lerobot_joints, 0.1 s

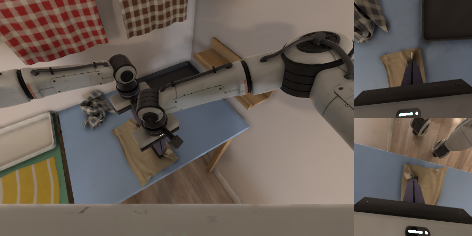R joints 85 0 -112 91 85 -68 58, 363 59 34, 0 0 -100, -57 82 0, 2. L joints 75 31 -95 86 77 -77 -87, 493 153 33, 1 1 -100, 58 -82 0, 2. Torso joints 373. Base. Head 0 56. Camera 141 0 570, 56 0 -83, 0 -100 0
{"right_j1.pos": 85.3, "right_j2.pos": -0.5, "right_j3.pos": -111.8, "right_j4.pos": 90.6, "right_j5.pos": 84.7, "right_j6.pos": -68.2, "right_j7.pos": 58.0, "right_grip.pos": 2, "left_j1.pos": 74.9, "left_j2.pos": 30.9, "left_j3.pos": -94.8, "left_j4.pos": 86.2, "left_j5.pos": 76.7, "left_j6.pos": -77.1, "left_j7.pos": -87.4, "left_grip.pos": 2, "t1.pos": 373.3, "forward.pos": 0.0, "left.pos": 0.0, "turn_left.pos": 0.0, "pan.pos": 0.0, "tilt.pos": 55.9}

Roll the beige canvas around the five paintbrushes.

{"right_j1.pos": 85.1, "right_j2.pos": -0.6, "right_j3.pos": -111.9, "right_j4.pos": 90.6, "right_j5.pos": 84.6, "right_j6.pos": -68.2, "right_j7.pos": 58.2, "right_grip.pos": 2, "left_j1.pos": 74.9, "left_j2.pos": 31.2, "left_j3.pos": -94.8, "left_j4.pos": 86.4, "left_j5.pos": 76.6, "left_j6.pos": -77.1, "left_j7.pos": -87.4, "left_grip.pos": 3, "t1.pos": 373.3, "forward.pos": -0.2, "left.pos": 0.0, "turn_left.pos": 0.0, "pan.pos": 0.0, "tilt.pos": 55.9}
